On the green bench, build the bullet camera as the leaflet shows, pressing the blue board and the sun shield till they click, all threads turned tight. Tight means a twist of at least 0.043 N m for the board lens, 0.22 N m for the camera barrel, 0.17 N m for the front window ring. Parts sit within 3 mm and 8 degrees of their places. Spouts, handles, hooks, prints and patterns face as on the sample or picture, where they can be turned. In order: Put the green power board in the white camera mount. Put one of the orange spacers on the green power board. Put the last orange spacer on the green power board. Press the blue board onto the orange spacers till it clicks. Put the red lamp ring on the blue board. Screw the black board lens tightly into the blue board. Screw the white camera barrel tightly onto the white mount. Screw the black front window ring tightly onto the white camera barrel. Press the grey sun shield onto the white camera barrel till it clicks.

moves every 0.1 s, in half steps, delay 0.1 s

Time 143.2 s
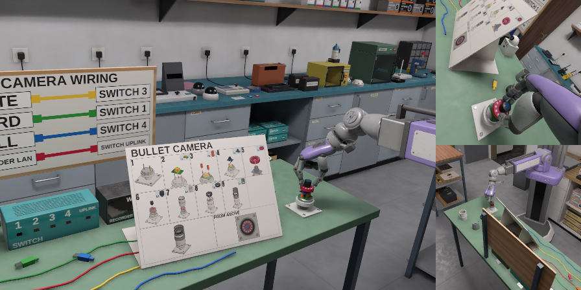C520 R580626523501600500402501518025t515527622i524568623m507568623r492532578l482532570e620573500

R500496500496374502500
R498496499497374500500
R498498499497372500500
R498498499497380500500
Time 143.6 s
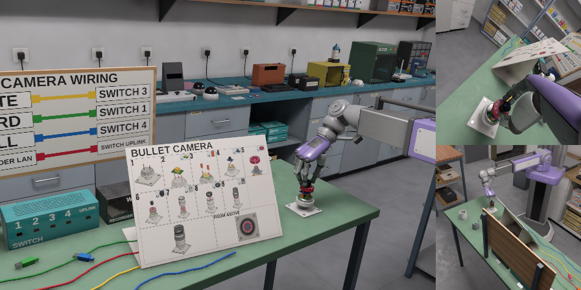C520 R580626523500600501420501439025t515527622i524568623m507568623r492532578l482532570e612573520

R500498500497402497500
R501496498497426497500
R501496498498460499500
R501496498498484499500
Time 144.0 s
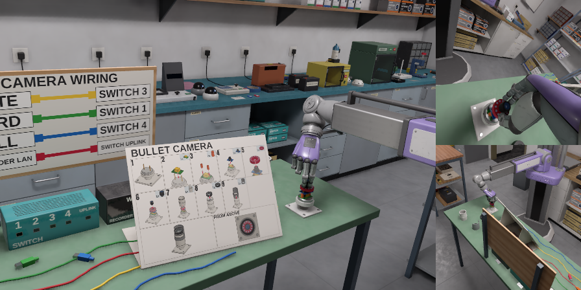C520 R580626523500600501475500403025t515527622i524568623m507568623r492532578l482532570e596574529

hold
hold
Rt500501500i500501501m500499500
Rt500505500i500498501m500495500
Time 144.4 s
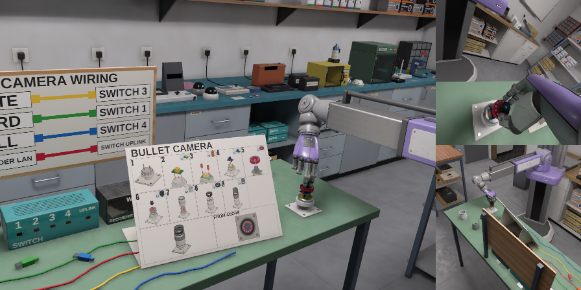C520 R580625523500600500482500402025t515527622i524568623m507568623r492532578l482532570e594574530

Rt500506500i500494500m500494500
Rt500506500i500491499m500494500
Rt500501500i500493499m500494500
Rt500502499i499499500m499498499
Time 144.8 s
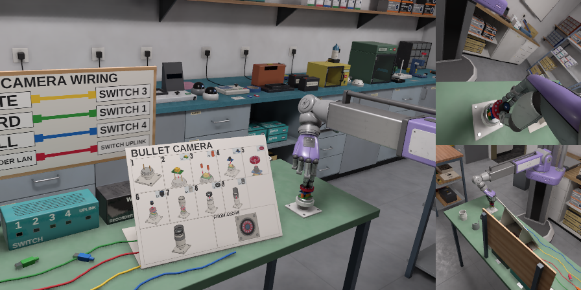C520 R580625523500600500482500402016t515531623i524563623m507563623r492532578l482532570e594574530

Rt501507497i499498499m499497498r500499499l501500499
Rt502513496i499496499m499495497r500499496l501499497
Rt502514495i499493498m500494497l502499496
R501498498500512500500t501513496r500499496l502499496
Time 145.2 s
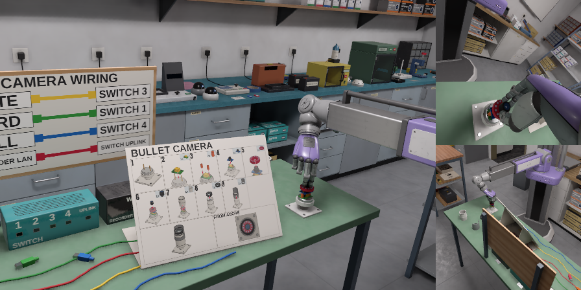C520 R580625523500600500482500402014t515532622i524562623m506561623r492531576l482532568e594574530

R501498498500532500500r500499496l502499496
R503498500500566500500r500499496l501499496
R503500500502596501500r500499496l501499496
R503498500502618501500r500499496l501500497
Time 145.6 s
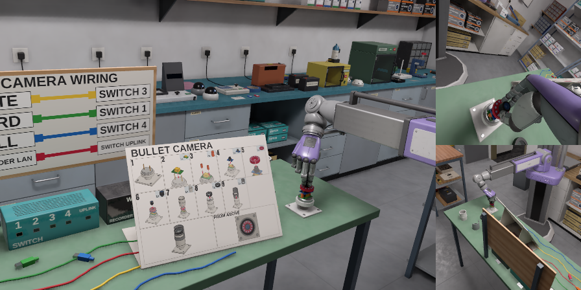C520 R580626523501600500456500410014t515533622i524562622m506561623r492530572l484530563e599574529

R501498498502626501500r500499496l500500497
R503500500500628503500r500499496
R501500498502626501500r500499496l500500498
R501500498502628501500
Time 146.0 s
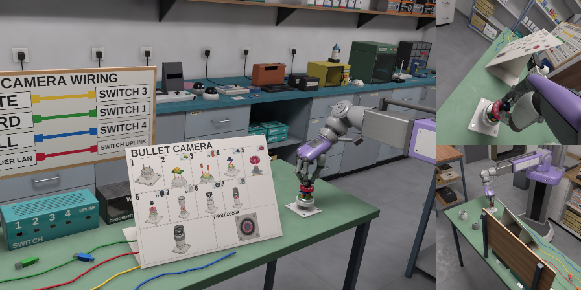C520 R580626523500600500404500471014t515533622i524562622m506561622r492529568l483530559e615574515

R501500498502626501500r500500497l500501499
R501500498502626501500
R501500498503622500500
R501500498503620500500r500501498
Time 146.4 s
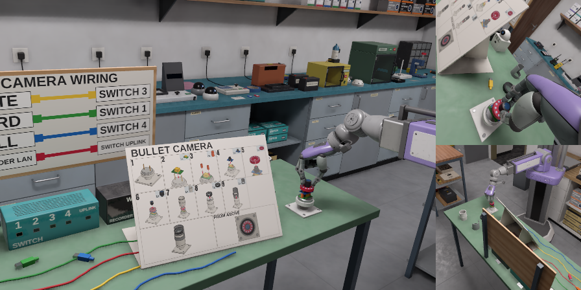C520 R581626523500600498414501552014t514533622i524562622m506561622r492528565l483531557e620573494

R500500500503616500500
R500500500503618500500
R500500500503622497500
R500500500503624497500
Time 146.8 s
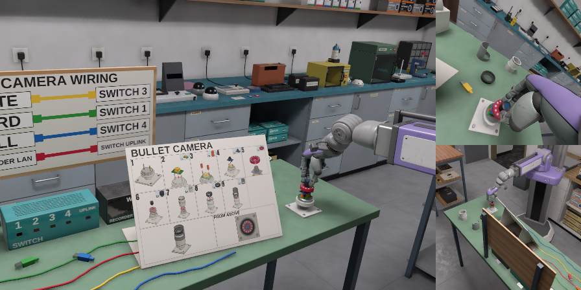C520 R581626523499600499475501597014t514533622i524562622m506561622r492529564l483531557e610573480

R500500500503628497500
R500500500501628498500
R500500500500628497500
R500500500500626497500
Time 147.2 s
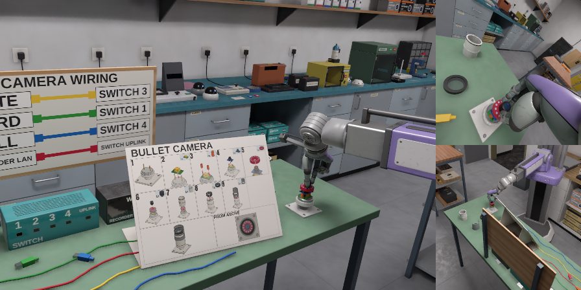C520 R580626523498600500555501584014t514533622i524562622m506561622r492529564l483531557e590574480

R500500500498628496500
R502500501497618497500
R502500501497598497500
R502500501497568497500
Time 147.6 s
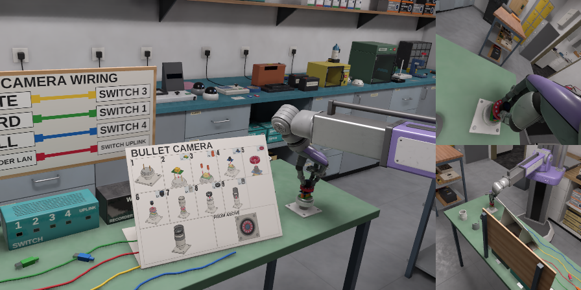C520 R580626523499600501598501519014t514533622i524562622m506561622r492529564l483531557e574574495

R502500501498534499500
R503500500498512499500
hold
hold
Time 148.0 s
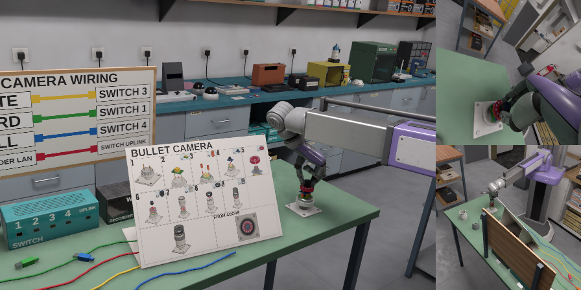C520 R580626523500600500600500496014t514533622i524562622m506561622r492529564l483531557e571574502

Rt503510497m500495499
R503500500500498500500t501504499i499498500m500498500
R503500500500496500500t499500500i500501500m500501500r500501500
R503500500500494500500t499500500r500501500
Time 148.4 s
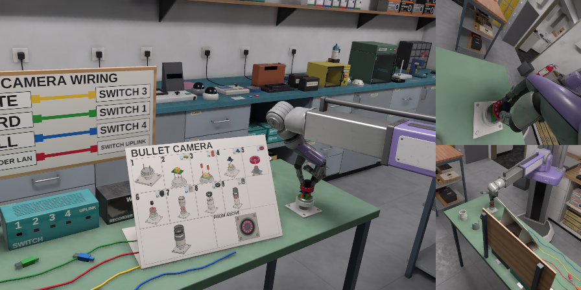C520 R580626523500600500600500497015t514532622i524562623m506561623r492529564l483531557e571574503

R500500500498492499500t500500499i500501500r500499500
R500500500498486499500t500499500i500501500m500501500r500499500
R501500498500472500500t500498500i500503500m500503500
R503498500500452500500t500496500i500504500m500505500
